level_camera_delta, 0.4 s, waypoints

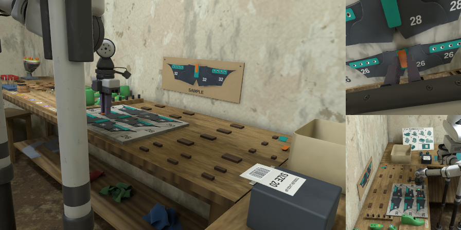R -236 225 904, 0 100 0, 75 0 -66, 15. Base. Camera 280, 1 24 97, 100 -6 0

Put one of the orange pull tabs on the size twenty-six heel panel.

R498508502500500500493 B500500500
